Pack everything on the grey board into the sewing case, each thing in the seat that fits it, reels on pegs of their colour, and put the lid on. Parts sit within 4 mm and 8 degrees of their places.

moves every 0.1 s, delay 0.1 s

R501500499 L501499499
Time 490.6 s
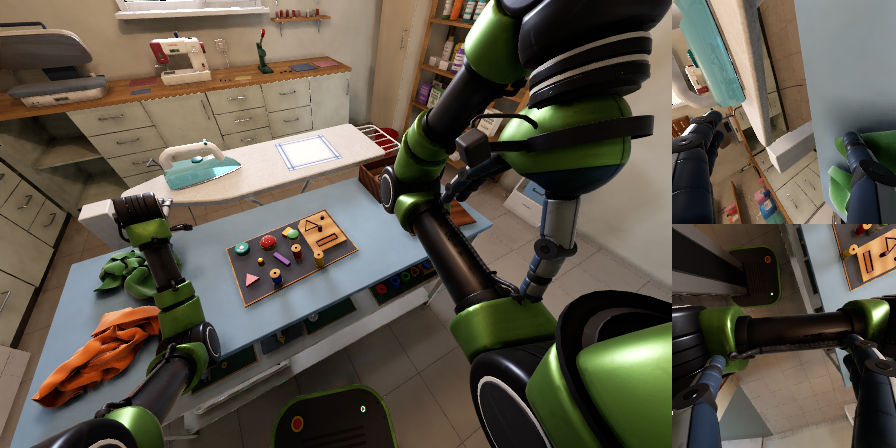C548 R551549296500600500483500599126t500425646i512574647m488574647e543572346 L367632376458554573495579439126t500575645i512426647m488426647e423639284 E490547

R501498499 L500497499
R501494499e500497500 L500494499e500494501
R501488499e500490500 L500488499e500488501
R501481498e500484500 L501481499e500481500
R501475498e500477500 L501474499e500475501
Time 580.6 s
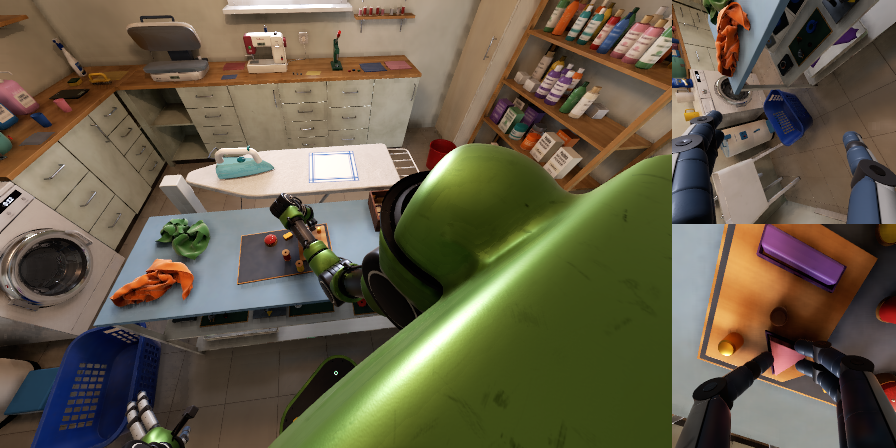C552 R472701398499600500423500436023t500480645i512520646m488519646e508646316 L400676243441569542556572459126t500575645i512426647m488426647e490647177 E452552

Rt500497500i500504500m500504500
Rt500497500i500504500m500504500
Ri500504500m500504500
Ri500504501m500504501
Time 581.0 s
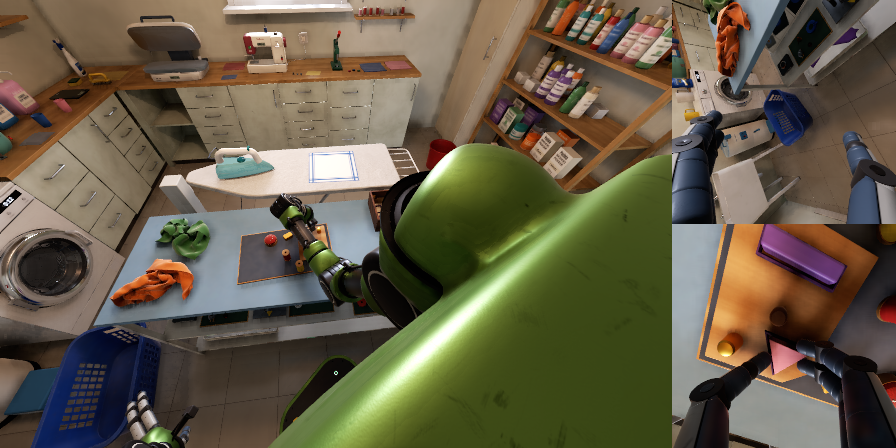C552 R472701398499600500423500436029t500477645i512522646m488522646e508646316 L400676243441569542556572459126t500575645i512426647m488426647e490647178 E452552

hold
Ri500504501m500501500
hold
Ri500504501m500499500
Rt500499500i500501500
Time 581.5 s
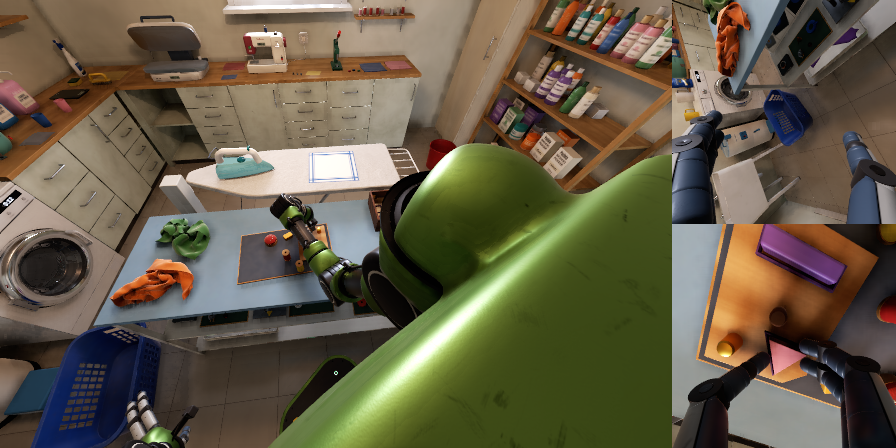C552 R472701398499600500423500436032t500476645i512525646m488524646e508646316 L400676243441569542556572459126t500575645i512426647m488426647e490647178 E452552

Rt500498500i500499500m500500501
Rm500501500
R501497499t500496500i500502500m500504500
R500487498
R499475496
R493461489500499500500m500501500
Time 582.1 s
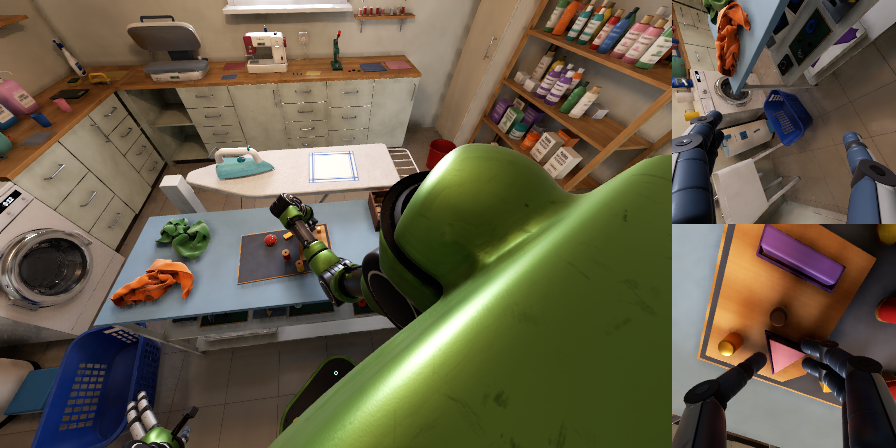C552 R472700398499600500423500436038t500472645i512527646m488527647e509646316 L400676243441569542556572459126t500575645i512426647m488426647e490647177 E452552

R487453479500498500500
R478457465500497500500
R470467453500497500500
R466481447500496499500
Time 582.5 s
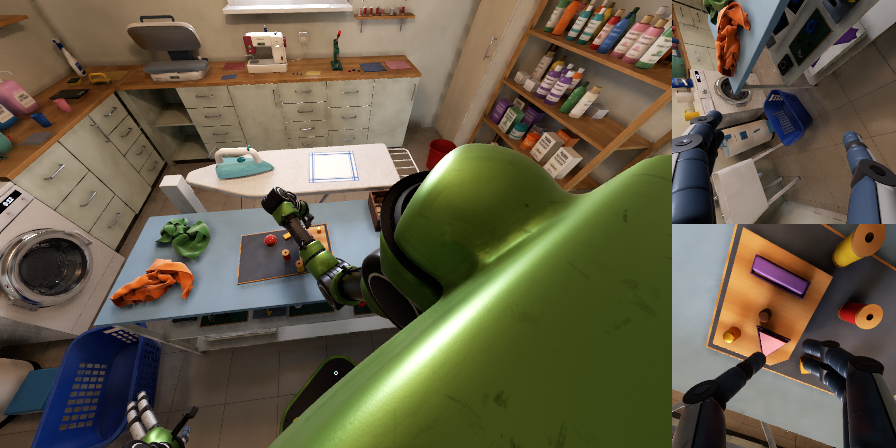C552 R467687392499600501424500435039t500471645i512528646m488528647e508646314 L400676243441569542556572459126t500575645i512426647m488426647e490647177 E452552

R465491446
R469501452499497500500
R475507460499497500500
R483511473
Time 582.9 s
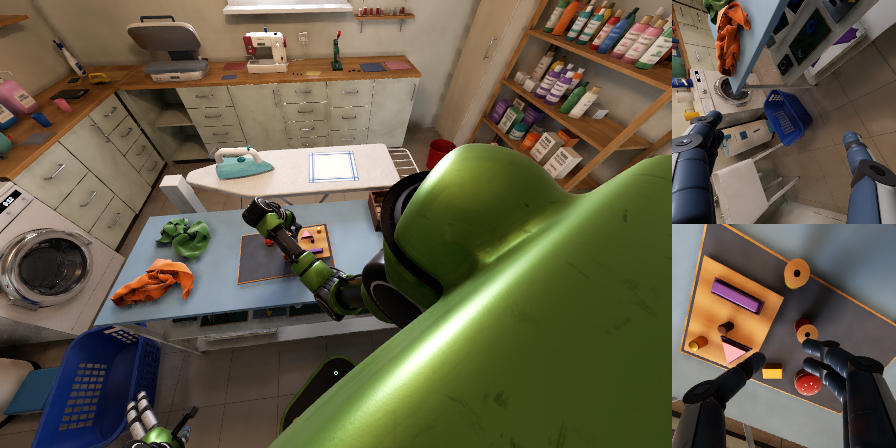C552 R457684376500600501426501432039t500471645i512528646m488528647e506648308 L400676243441569542556572459126t500575645i512426647m488426647e490647178 E452552

R491513484
R496511493
R499508497
hold
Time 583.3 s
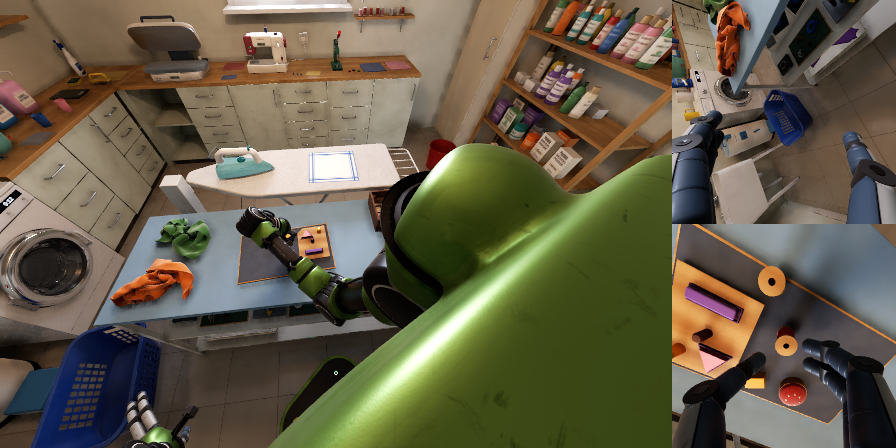C552 R454688371500600500428500431039t500471645i512528646m488528647e506649305 L400676243441569542556572459126t500575645i512426647m488426647e490647178 E452552

R501502499
hold
hold
hold
hold
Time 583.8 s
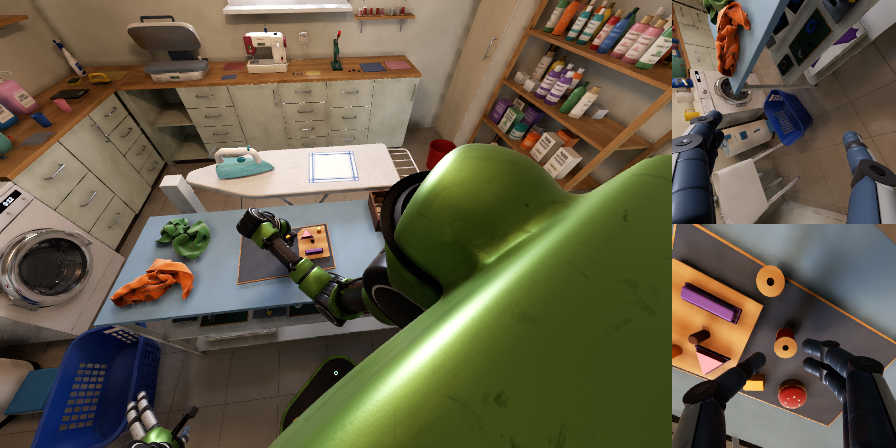C552 R454689371500600500428500431039t500471645i512528646m488528647e506649305 L400676243441569542556572459126t500575645i512426647m488426647e490647178 E452552

hold
R500507500
R500515500t500504500i500496500m500496500
R500521499t500511500i500488500m500488500
R500521499t500511500m500488500
R501515499t500502500i500499500m500499500
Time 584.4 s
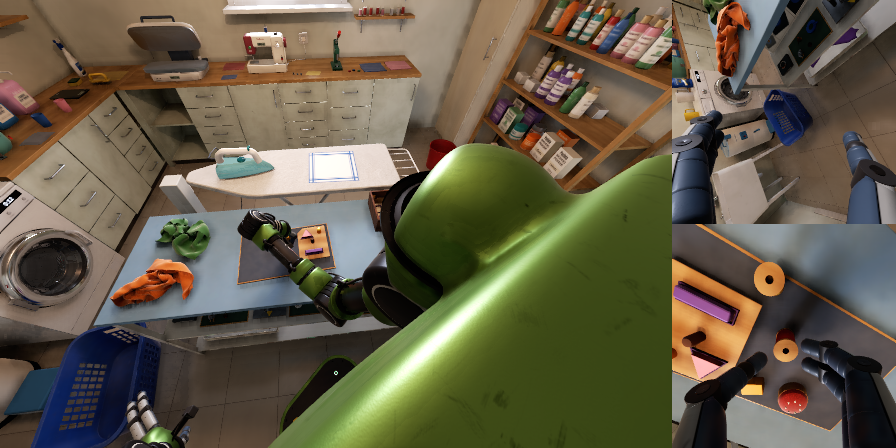C552 R453692371500600500428500431032t500475645i512525646m488524647e506649304 L400676243441569542556572459126t500575645i512426647m488426647e490647178 E452552

Rt500504499i500497499m500497499
Rt500506498m500496498
Ri500495499
Rt500505499
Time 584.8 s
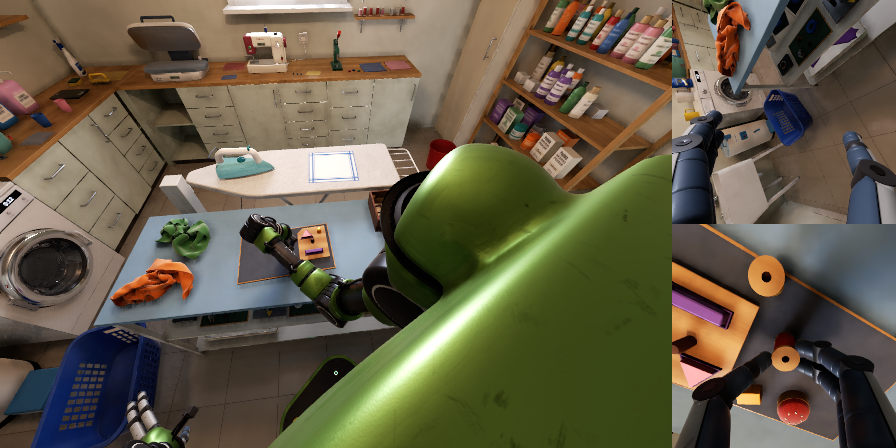C552 R453696371500600500428500431023t500480645i512520646m488520646e507649304 L400676243441569542556572459126t500575645i512426647m488426647e490647178 E452552

Rt500504499
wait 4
R501500500
hold
hold
R502489500
R505476502
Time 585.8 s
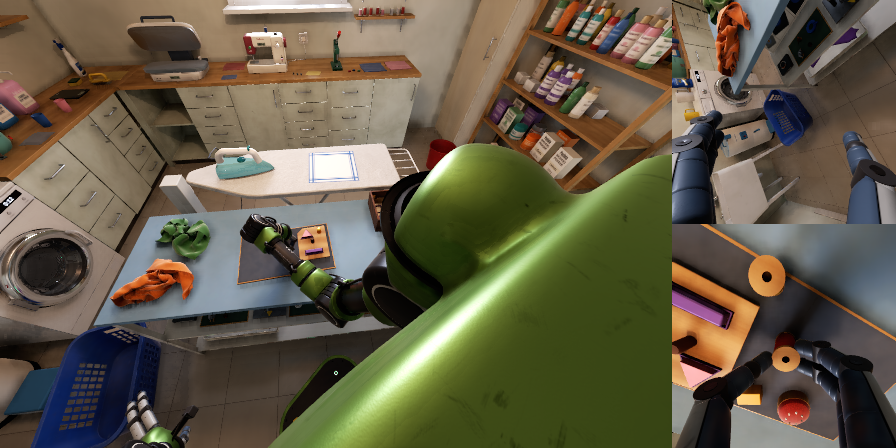C552 R454696371500600500428500431022t500480645i512520646m488519646e507649304 L400676243441569542556572459126t500575645i512426647m488426647e490647178 E452552

R513459507500501500500
R523449512
R537448519
R548454525500501500500
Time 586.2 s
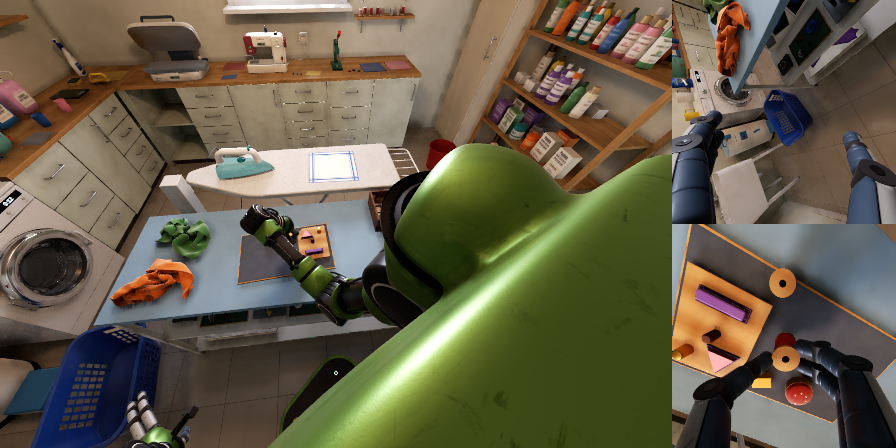C552 R458685374500600500427500431022t500480645i512520646m488519646e507649305 L400676243441569542556572459126t500575645i512426647m488426647e490647178 E452552

R557464530500502500500
R563474532
R566482534500502500500
R568488535500502499500
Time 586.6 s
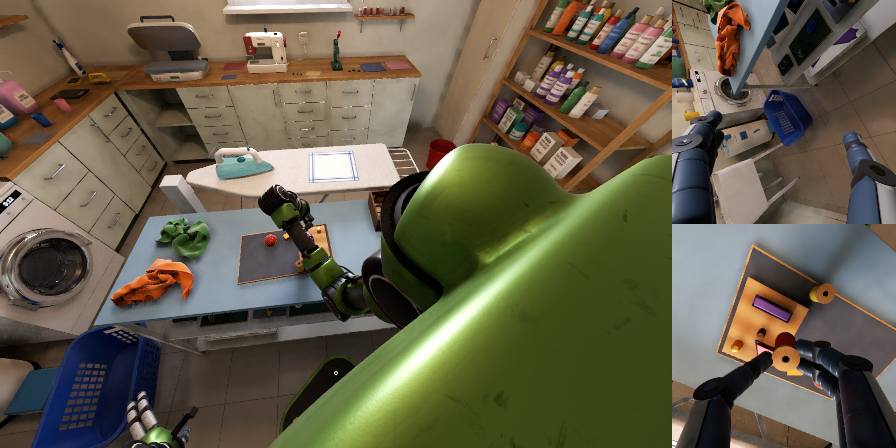C552 R474674383499600500426499433022t500480645i512520646m488519646e511649308 L400676243441569542556572459126t500575645i512426647m488426647e490647178 E452552

R568493535
R568496535500502499500
R569498536
R569499536500502500500
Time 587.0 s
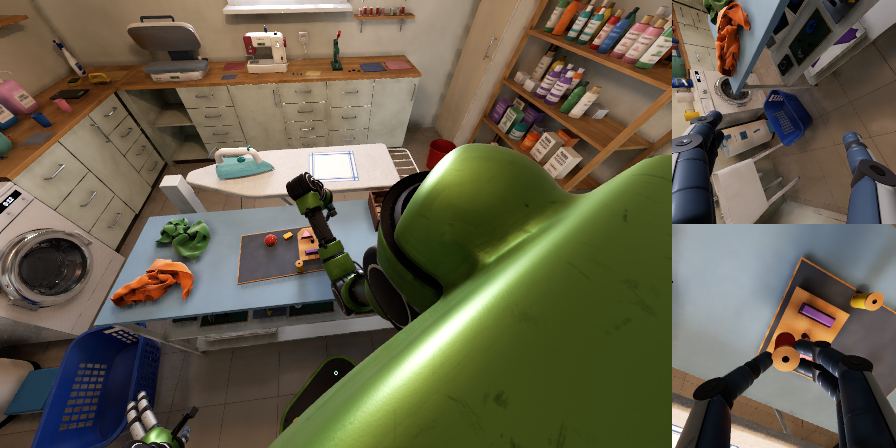C552 R494672393499600499425499434022t500480645i512520646m488519646e517650311 L400676243441569542556572459126t500575645i512426647m488426647e490647178 E452552

R569499536
R568499536501502500500
R568499536501502500500
R568499535501502500500
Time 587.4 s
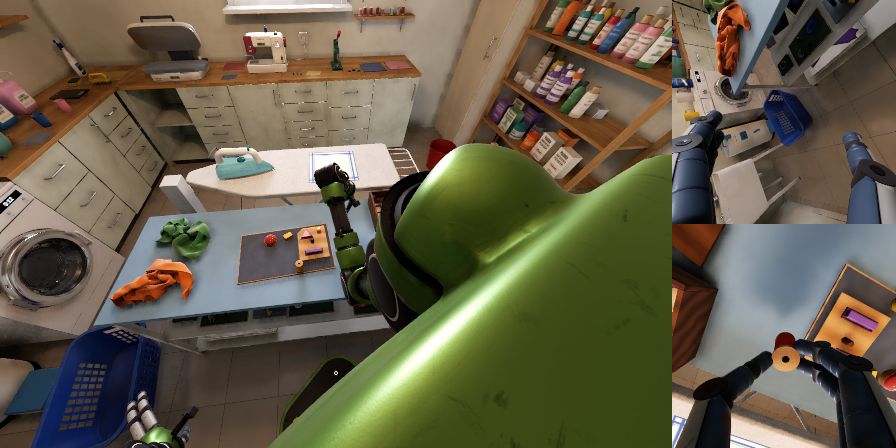C552 R517672406499600499424498436022t500480645i512520646m488519646e524648318 L400675243441569542556572459126t500575645i512426647m488426647e490647178 E452552

R569499535
R569499535501502499500
R569499535501502499500
R568499535
